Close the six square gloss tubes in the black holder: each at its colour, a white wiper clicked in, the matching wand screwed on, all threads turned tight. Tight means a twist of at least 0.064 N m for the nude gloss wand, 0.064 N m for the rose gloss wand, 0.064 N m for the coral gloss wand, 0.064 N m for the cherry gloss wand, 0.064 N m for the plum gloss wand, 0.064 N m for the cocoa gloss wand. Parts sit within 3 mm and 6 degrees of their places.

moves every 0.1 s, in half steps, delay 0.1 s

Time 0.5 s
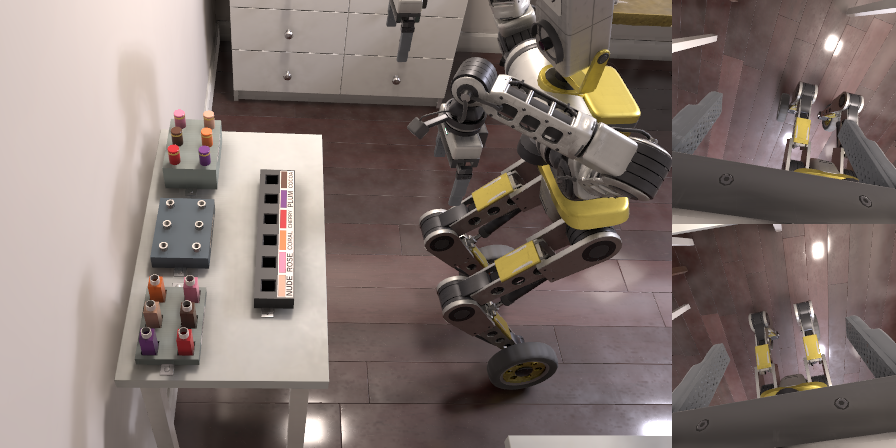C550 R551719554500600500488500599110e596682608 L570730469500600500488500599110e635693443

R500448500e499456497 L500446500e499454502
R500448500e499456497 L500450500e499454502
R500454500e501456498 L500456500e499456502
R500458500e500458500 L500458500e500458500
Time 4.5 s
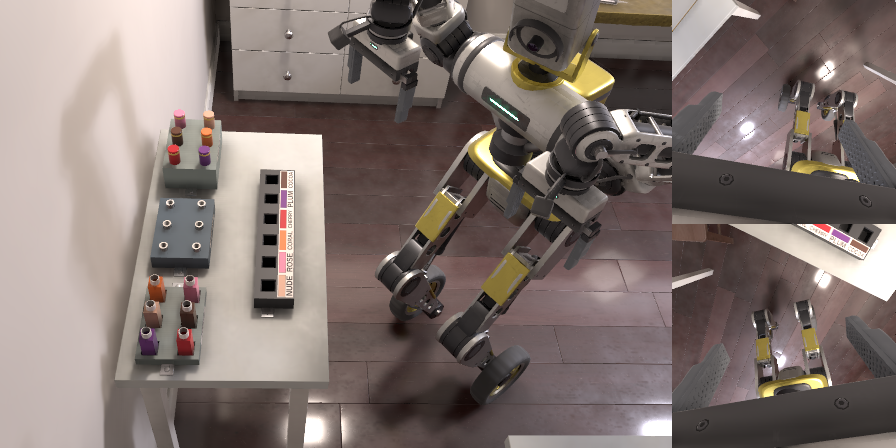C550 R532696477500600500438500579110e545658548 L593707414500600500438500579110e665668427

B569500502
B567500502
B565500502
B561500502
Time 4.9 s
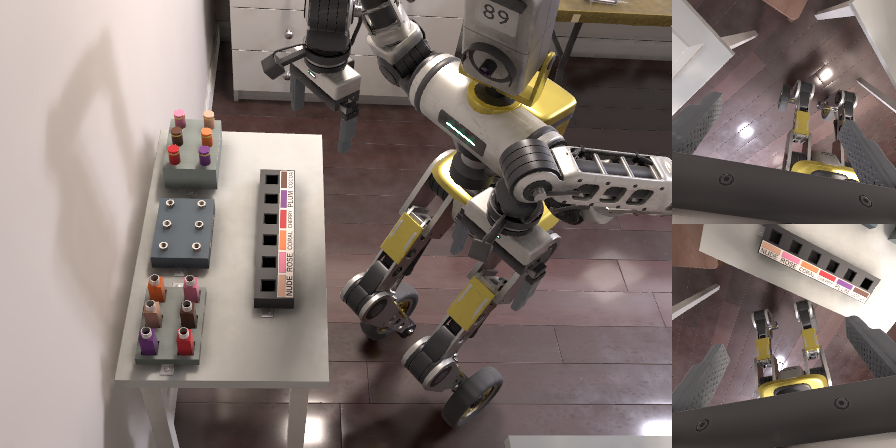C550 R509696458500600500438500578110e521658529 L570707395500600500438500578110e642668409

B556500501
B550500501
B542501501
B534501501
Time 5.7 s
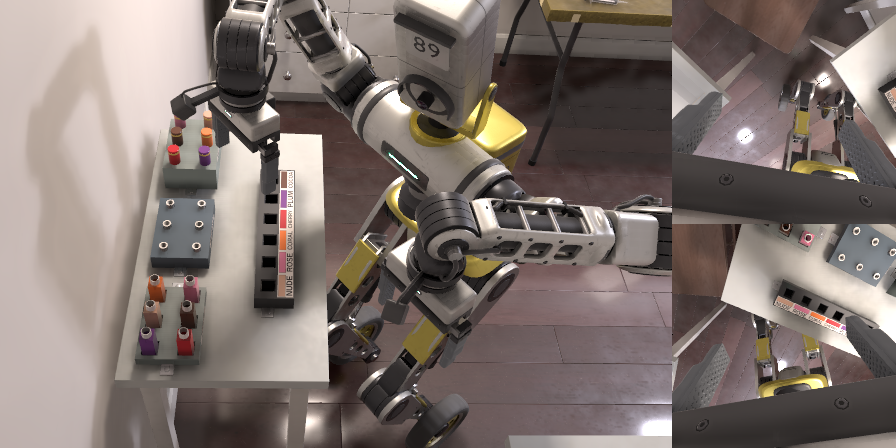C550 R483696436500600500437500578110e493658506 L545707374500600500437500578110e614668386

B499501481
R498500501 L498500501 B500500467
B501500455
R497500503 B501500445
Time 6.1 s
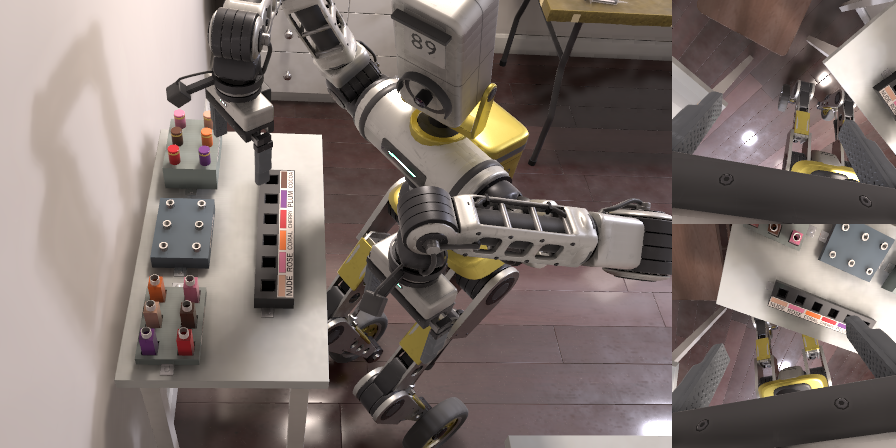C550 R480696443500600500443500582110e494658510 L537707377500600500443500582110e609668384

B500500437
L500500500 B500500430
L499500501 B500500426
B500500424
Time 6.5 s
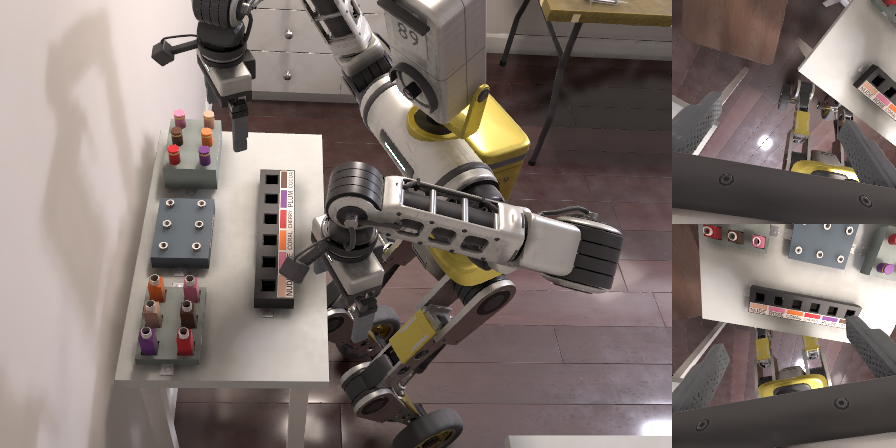C550 R474696462500600500460500592110e500658524 L516707386500600500460500592110e589668379

B500500424
R502500501 B500500427
B500500432
B500500439
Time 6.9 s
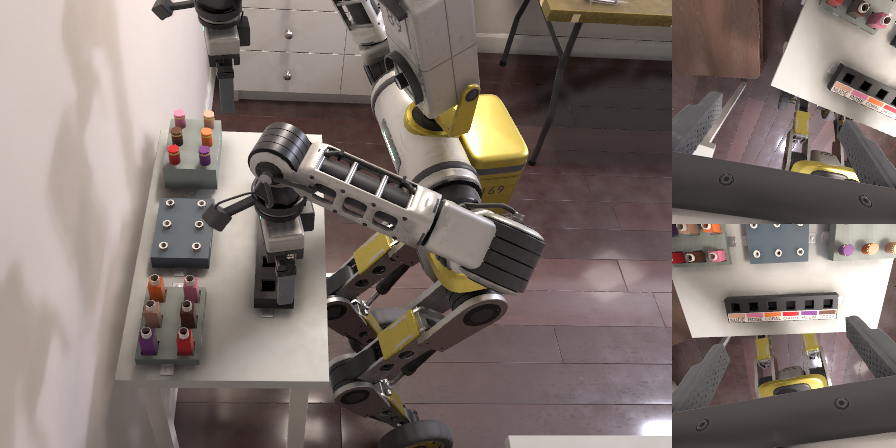C550 R471696484500600500481500598110e511658540 L495707401500600500481500598110e565668378

B500500448
B500500459
B500500471
R499500497 L501500498 B500500484
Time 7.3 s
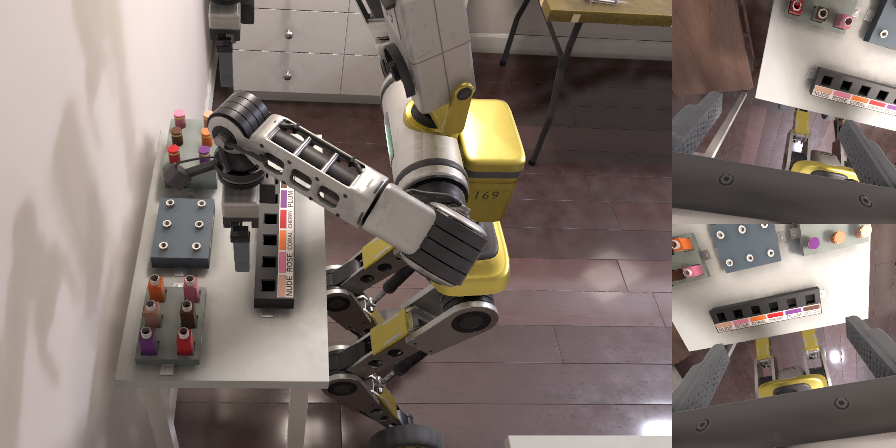C550 R472696498500600500495500600110e520658549 L484707412500600500495500600110e547668380

L503500497
hold
R501500498
hold
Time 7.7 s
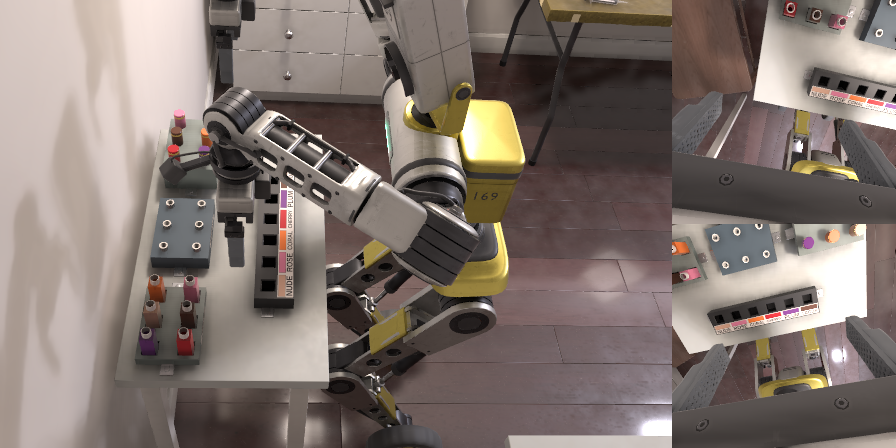C550 R472696501500600500498500600110e522658550 L483707414500600500498500600110e545668381

hold
E499501
E492517
E478546
E463578
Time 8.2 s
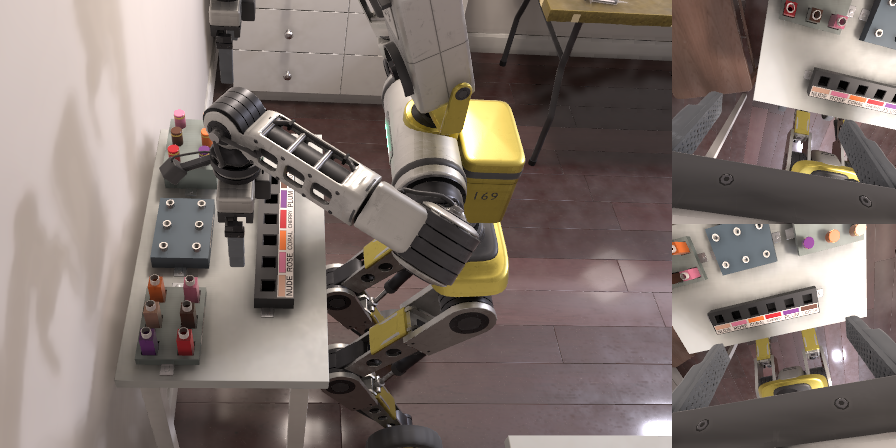C550 R472696500500600500498500600110e522658550 L483707414500600500498500600110e545668381

E452598
E452598
E463577
hold
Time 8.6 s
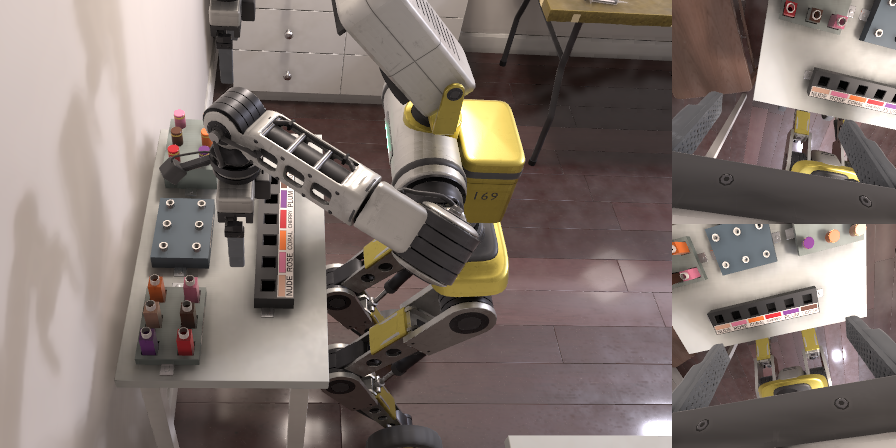C550 R472696500500600500498500600110e522658550 L483707414500600500498500600110e545668381

hold
hold
hold
hold
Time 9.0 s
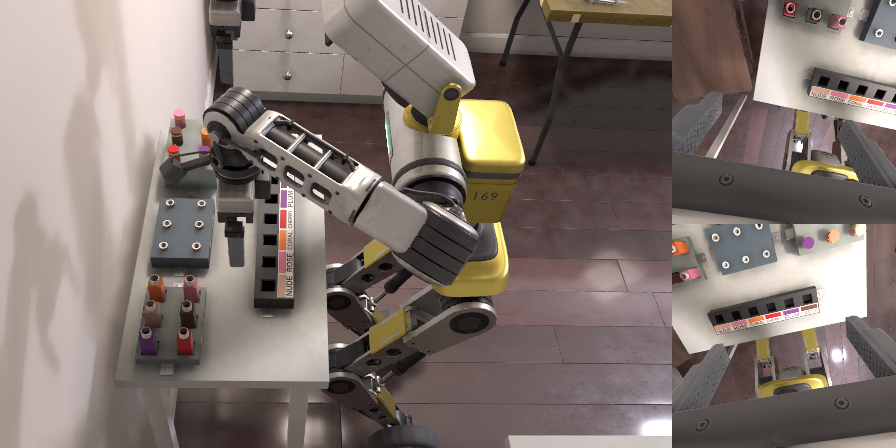C550 R472696501500600500498500600110e522658550 L483707414500600500498500600110e545668381

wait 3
L500498496
L502496492502498502500
L504494484502496504500
L507492478504496506500
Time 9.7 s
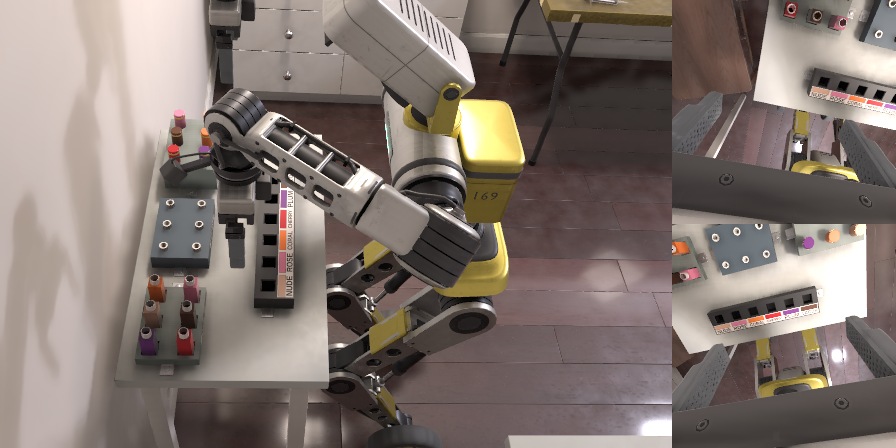C550 R472696501500600500498500600110e522658550 L483707413499600501497499600110e545669380

L509490472504494508500
L511488468506494510500e533514479
L513488462506494512500e537518477
L513488458508492512500e539524473
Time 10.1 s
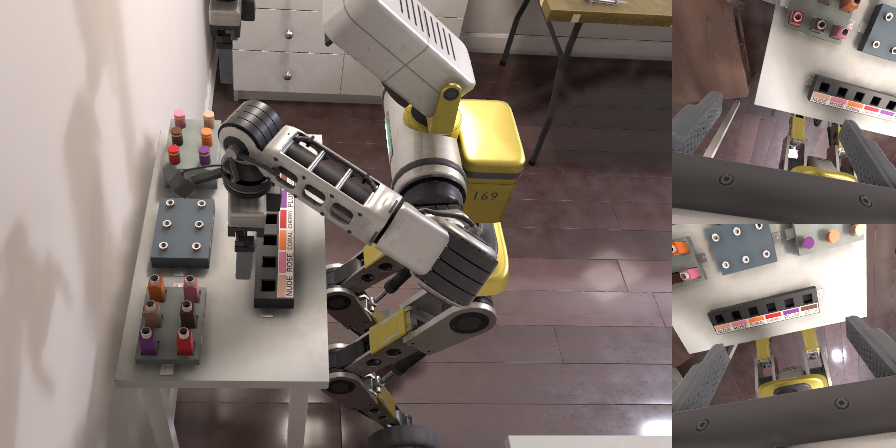C550 R472696501500600500498500600110e522658550 L485704406492600504493495600110e551672376

L515490456510492514500e539532471
L517492454512492514500e539540467
L517494454512492516500e539546467
L517498456512494516500e535552467
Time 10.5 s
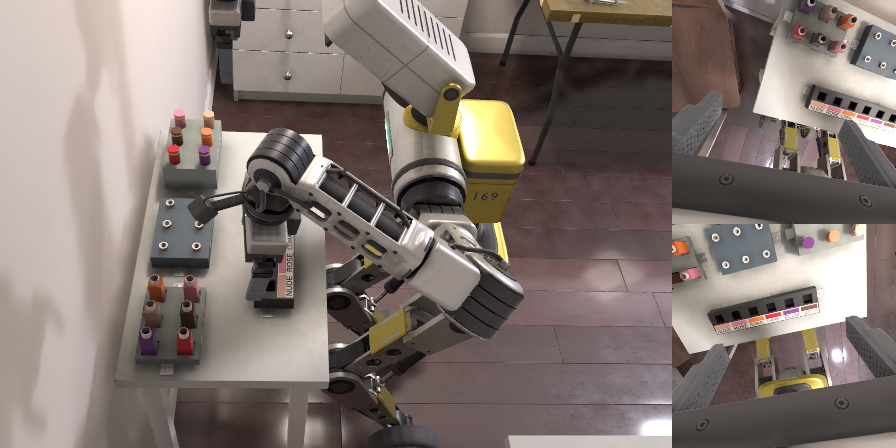C550 R472696501500600500498500600110e522658550 L488702398483598510488488599110e559679370

L515502458514496516500e531558467
L511506462516498518500e525566467
L507510470516500518500e517572468
L503512478516502518500e507574472
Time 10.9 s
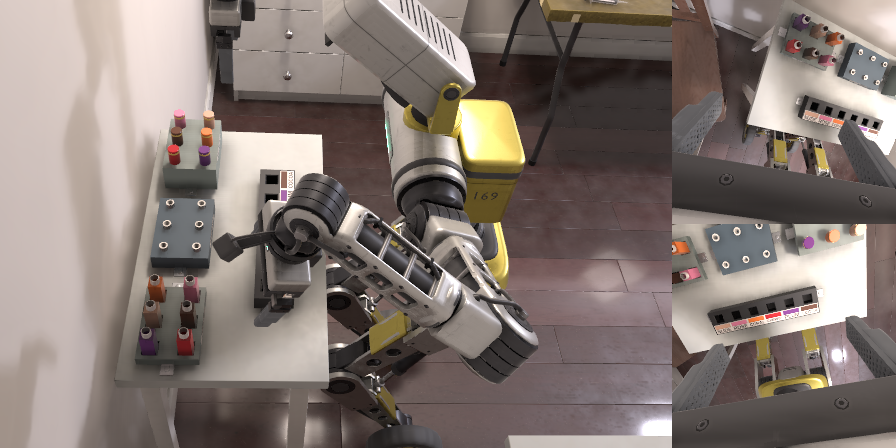C550 R472696500500600500498500600110e522658550 L491703388467592521488474596110e566691362

L496512486516506518500e497576476
L490512496516510518500e484578480
L484512506516512520500e472576483
L478508517514514520500e460572489
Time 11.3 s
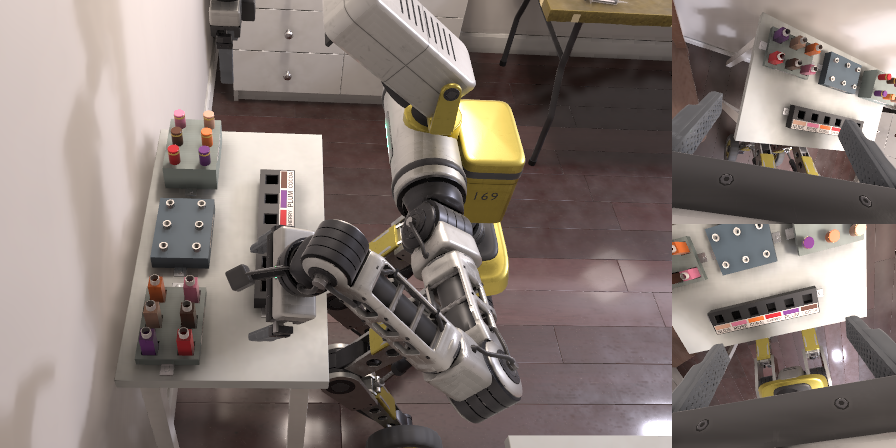C550 R472696501500600500498500600110e522658550 L490706386456583534498461592110e565708357

L471502531510518520500e448564495
Re500500500 L465498541508520520500e436556500
L461494553508520518500e424548506
L456498565506520512500e416536514
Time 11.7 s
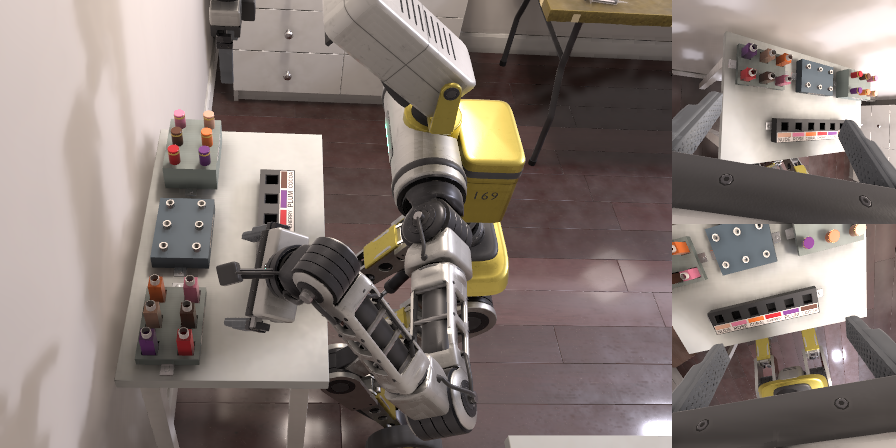C550 R472696500500600500498500600110e522658550 L484706392450574545514456589110e554723355

L452508577504520502500e407522522
L450522581500516490500e413508526
L454538577496510480500e425498526
L460550569495506474500e437494527
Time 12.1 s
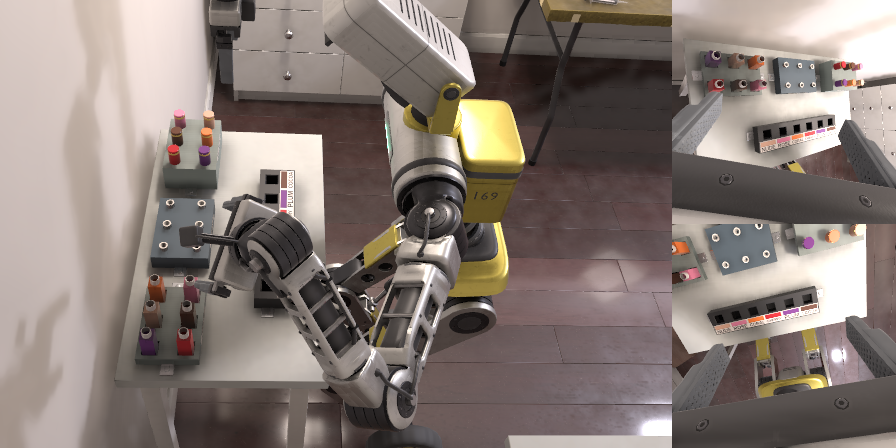C550 R472696500500600500498500600110e522658550 L473709410458573554527453584110e535728360

L465556563491502472500e443492527
L471558559487500472500e451486525
L477558555485498472500e453486527
L481554550483496476500e457484527
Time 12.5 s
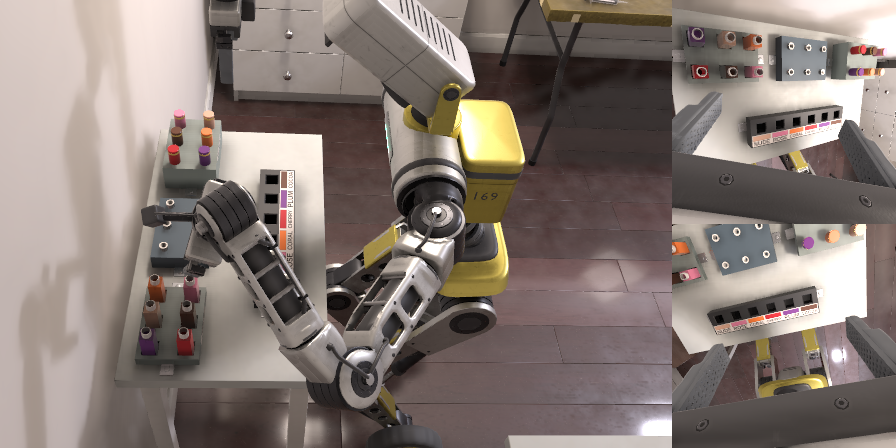C550 R472696501500600500498500600110e522658550 L467720422474583549520455587110e522726366

L485552544481496478500e459482527
Re500502500 L489550538478496479500e463480527
L491546532478496483500e465480529
L491542526476494487500e471476527
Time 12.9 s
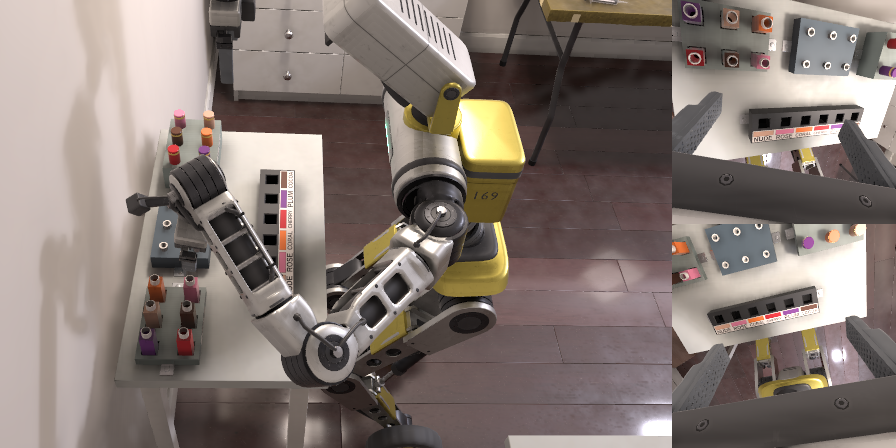C550 R472696501500600500498500600110e522658550 L463731432488593536510466593110e513722372

Re500502500 L494538520476494489500e475476523
L496534516478494489500e477480523
L496528512480494492500e481476522
L498528508482494494500e486484518
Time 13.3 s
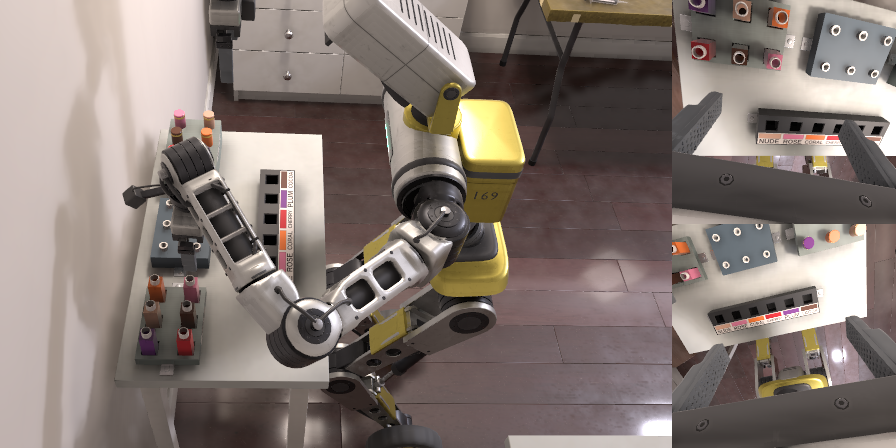C550 R472696500500600500498500600110e522658550 L462740437497599517503484599110e507717378

L498522506484496496500e488486516
L498518502486496498500e490486514
L498512500488496498500e492488512
L498510500490498498500e492490512
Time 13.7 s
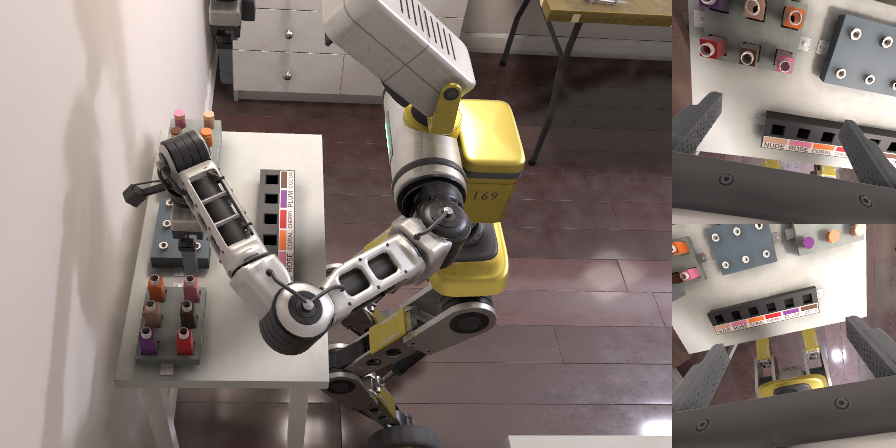C550 R472696501500600500498500600110e522658550 L461745438499600505499495600110e504713381

L498508500492498500500e496490508
L500504500496498500500
hold
hold
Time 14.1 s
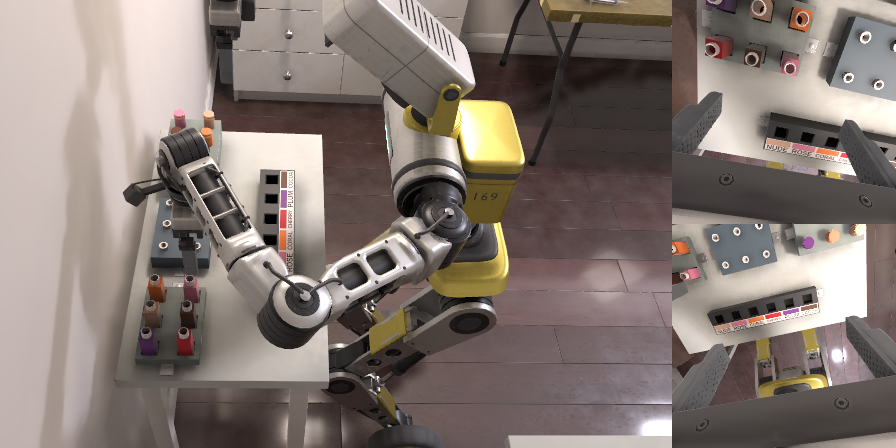C550 R472696501500600500498500600110e522658550 L461746438500600500497500600110e503712383

R498512516500500500460e495504522 L494514502500500500460e500496500
R495526536500500500460e491512546 L490534502500500500460e500496500
R492544564500500500460e490522572 L486566504500500500460e498516498
R490560586500500500469e490534592 L482594504500500500470e496536498
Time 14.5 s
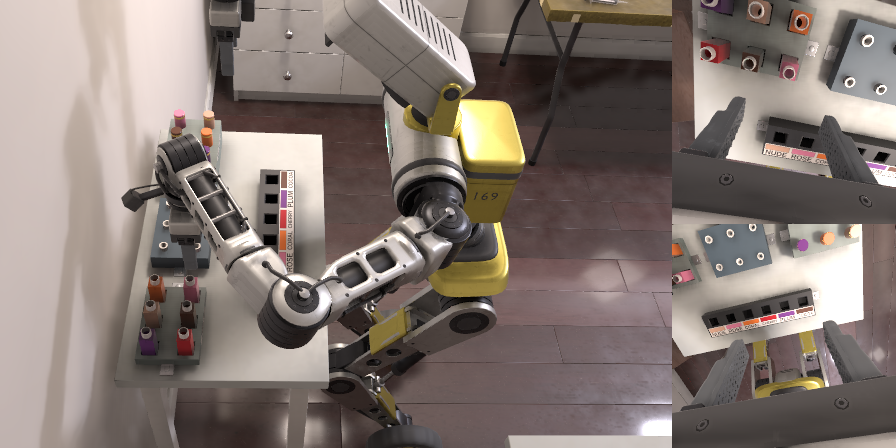C550 R471699504500600500498500600071e521659554 L460750438500600500497500600070e503711383

R488570598 L482608504
R488572602e500548594 L486606504
R490572602e502558590 L492588502
R488574604e510556582 L494566500
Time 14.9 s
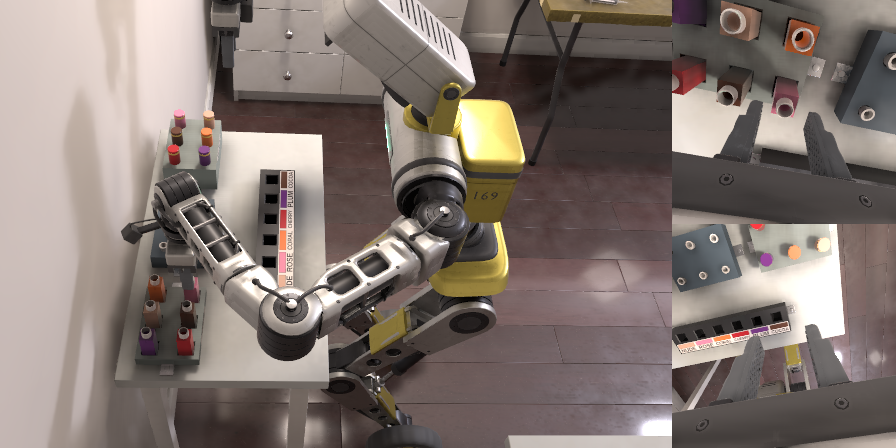C550 R469715527500600500498500600040e520668575 L456774439500600500497500600040e502720383

R488574604e514558574 L496544500e500528500
R490572602e512568572 L500528500
R488572602 L502514500
R488570598
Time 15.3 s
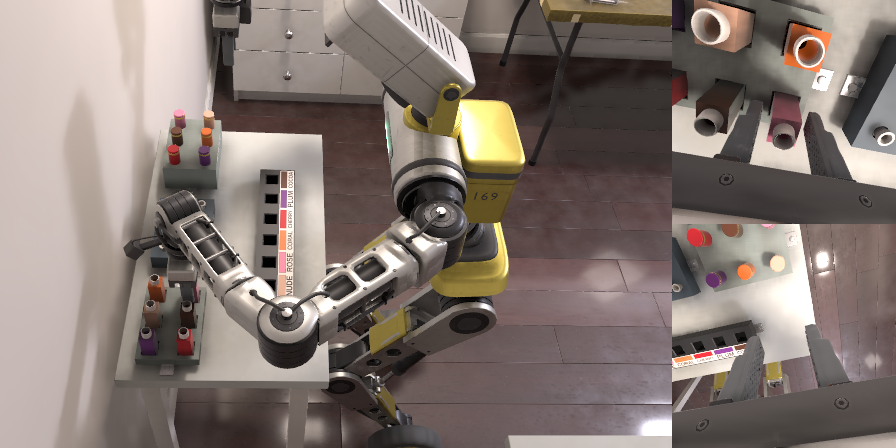C550 R466729546500600500498500600040e522682592 L456782439500600500497500600040e502726383

R490560584e517560544
R492548568
R495534548
R497520530
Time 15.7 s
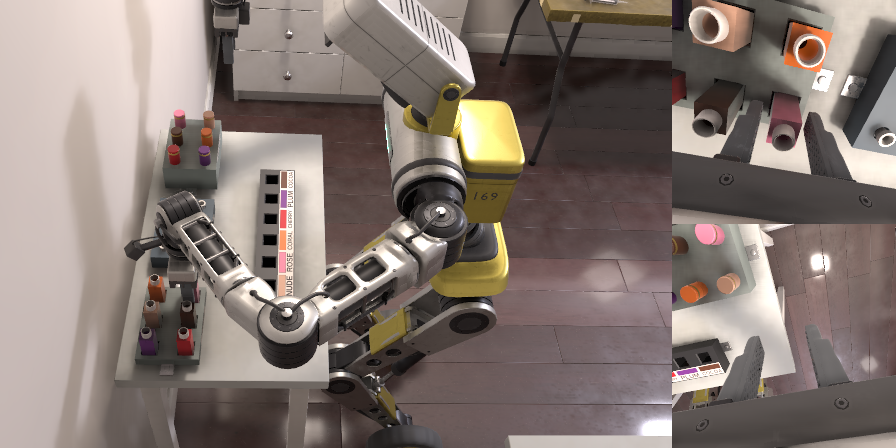C550 R464743566500600500498500600040e526694602 L456783439500600500497500600040e502726383

R498508514
hold
hold
hold
hold
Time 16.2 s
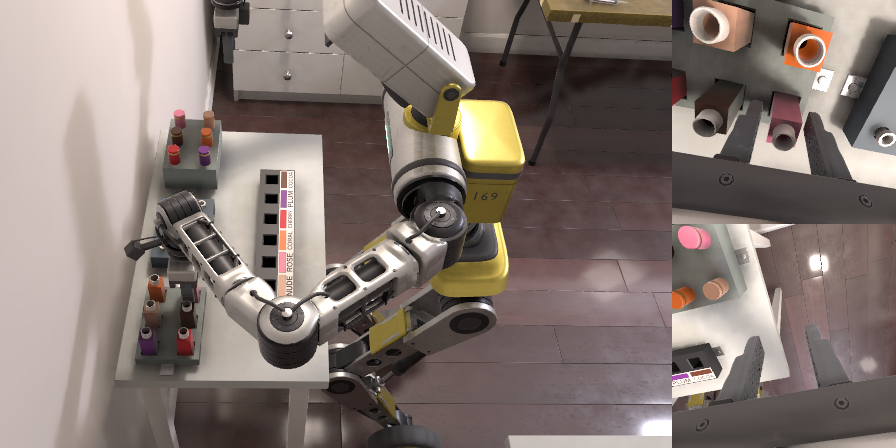C550 R464745569500600500498500600040e527696603 L456783439500600500497500600040e502726383

L500498500
L502496500500502500479
hold
L500500500500500500500
hold
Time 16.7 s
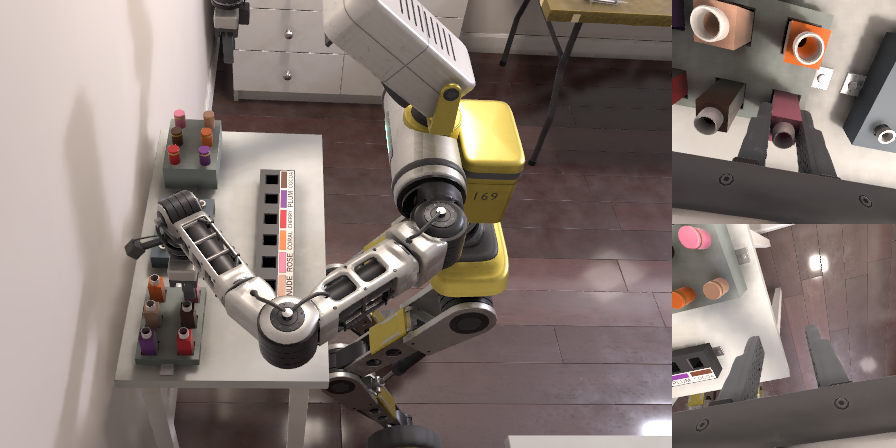C550 R464745569500600500498500600040e527696603 L456782439500600500498500600023e502726383

L500500500
L500500500500500500495
L500498500
L500496500
L500492500
L500480500
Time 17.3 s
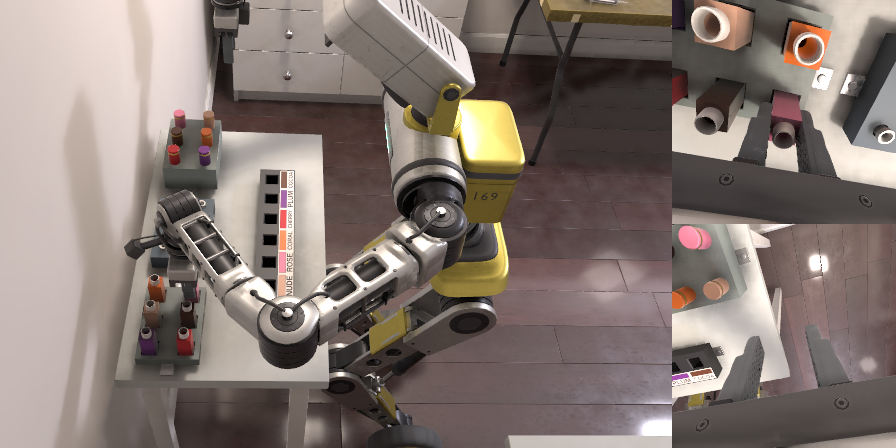C550 R464745569500600500498500600040e527696603 L456782439500600500498500600023e502726383

L506468502
L530458517
L557456531
L579462546
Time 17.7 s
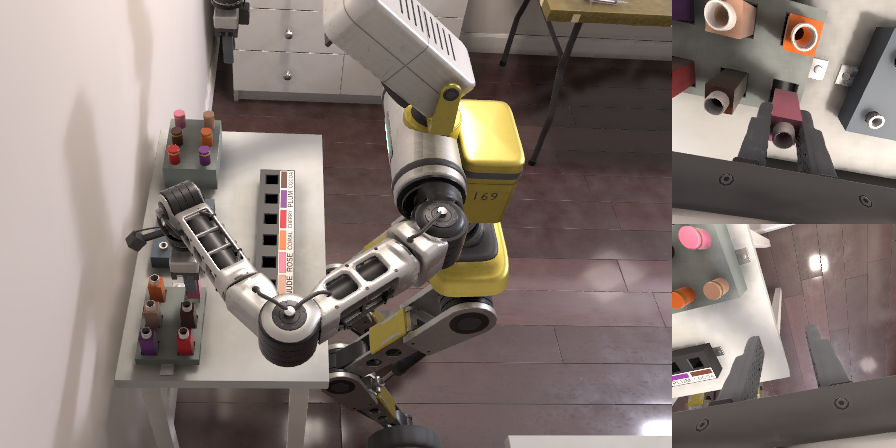C550 R464745569500600500498500600040e527696603 L459776440500600500498500600023e502723383

L593474550
L595484552e494484510
L589492550
R500500500 L575500542
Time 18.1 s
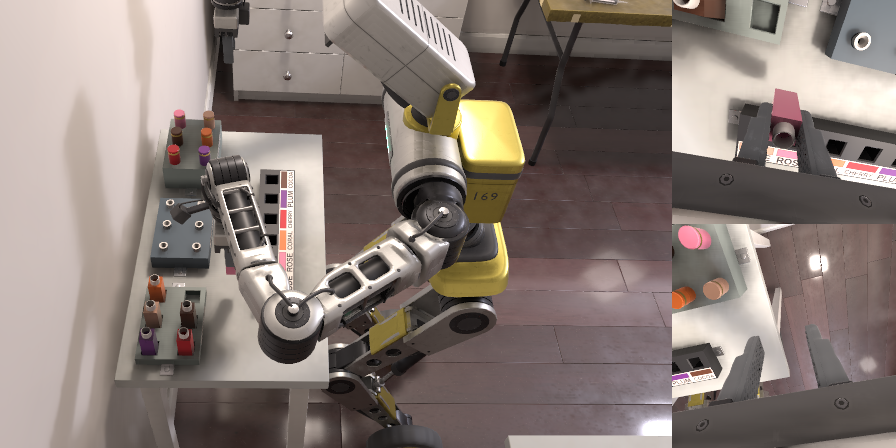C550 R464745569500600500498500600040e527696603 L475770449499600500498500600023e502720383

L559506533
L539512523
L522514513
hold
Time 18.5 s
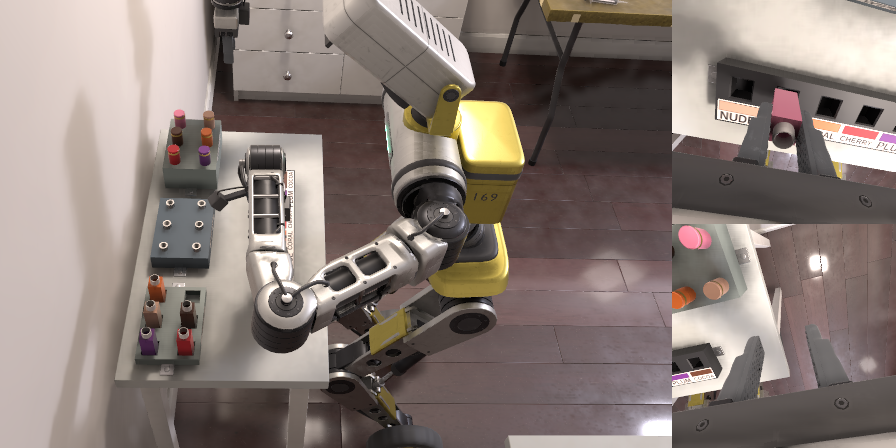C550 R464745569500600500498500600040e527697603 L490770458500600500498500600023e500720386

hold
L500500500
hold
L500502500
L500514500
L500528502
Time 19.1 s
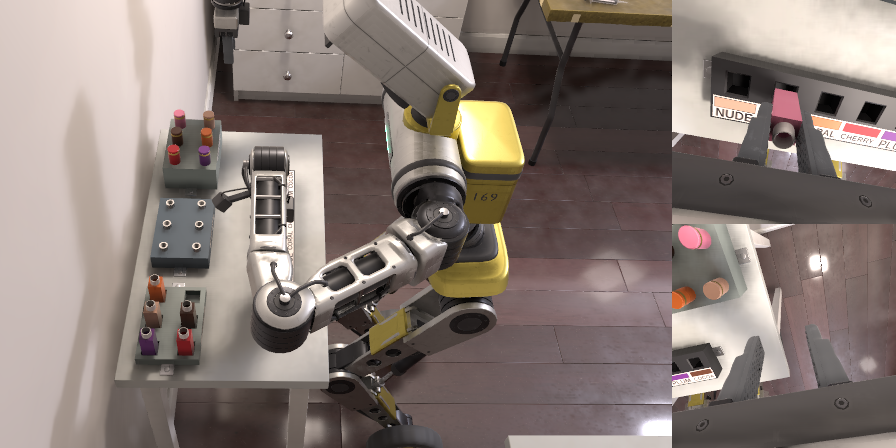C550 R464745569500600500498500600040e527697603 L491772458500600500498500600023e500721387

L500538500
L500540500
L500534500
L500522500
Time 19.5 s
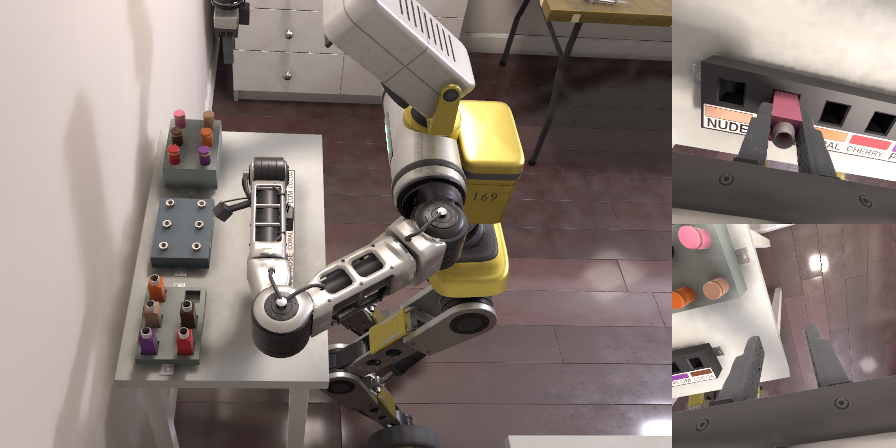C550 R464745569500600500498500600040e527697603 L491779458500600500498500600023e500725387

L498510500
hold
L500500500
hold
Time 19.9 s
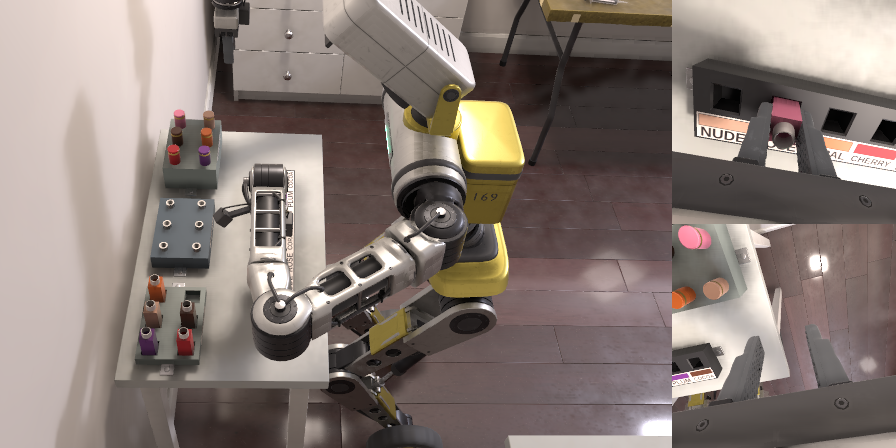C550 R464745569500600500498500600040e527697603 L491782458500600500498500600023e500726387

L500500500500500500517
hold
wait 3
L500498500
L500492500
